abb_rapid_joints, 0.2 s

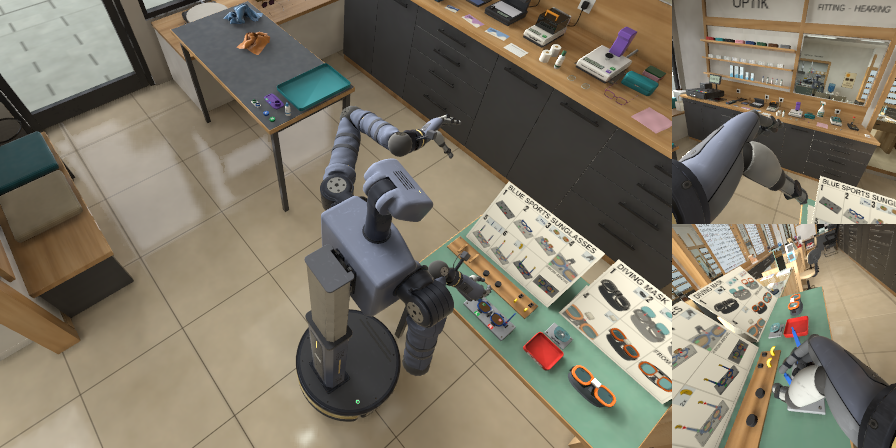R joints -7 13 -35 127 126 96 -44, 436 -214 991, 82 -2 -57, -5 -100 -4, 8, tips 15 30 124, 16 62 125, 6 44 74, -10 40 66, -21 39 60. L joints 94 49 -53 140 44 -105 120, 477 150 1403, 69 -45 -57, -70 -62 -36, 96, tips 15 12 123, 21 -106 124, 4 -106 125, -13 -107 122, -28 -104 102. Torso joints 812. Base. Camera -400 -448 2372, 32 46 -83, 83 -56 1
T_ROB_R: MoveAbsJ [-7.3,13.0,-34.7,127.2,125.8,96.0,-44.3], vmax, fine, tool0;
T_ROB_R: g_MoveTo 8.0;
T_ROB_R: Set_thumb [14.5,29.6,124.1];
T_ROB_R: Set_index [15.9,61.6,125.2];
T_ROB_R: Set_middle [6.1,43.6,74.0];
T_ROB_R: Set_ring [-9.7,40.1,65.9];
T_ROB_R: Set_little [-21.0,39.3,59.7];
T_ROB_L: MoveAbsJ [93.6,48.9,-52.5,140.5,43.8,-104.6,119.5], vmax, fine, tool0;
T_ROB_L: g_MoveTo 96.0;
T_ROB_L: Set_thumb [15.0,12.0,123.1];
T_ROB_L: Set_index [21.1,-105.6,124.2];
T_ROB_L: Set_middle [4.0,-106.2,125.3];
T_ROB_L: Set_ring [-12.6,-106.9,121.5];
T_ROB_L: Set_little [-28.2,-104.4,102.2];
Set_torso [812.1];
Set_base [0.0,0.0,0.0];

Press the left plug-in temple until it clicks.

T_ROB_R: MoveAbsJ [-7.3,13.0,-34.6,126.9,126.2,95.9,-44.3], vmax, fine, tool0;
T_ROB_R: g_MoveTo 9.4;
T_ROB_R: Set_thumb [14.5,29.7,124.1];
T_ROB_R: Set_index [14.6,64.2,125.6];
T_ROB_R: Set_middle [5.7,43.7,73.6];
T_ROB_R: Set_ring [-9.8,40.0,65.5];
T_ROB_R: Set_little [-21.2,39.3,59.5];
T_ROB_L: MoveAbsJ [93.6,48.8,-52.6,140.3,43.7,-104.5,119.5], vmax, fine, tool0;
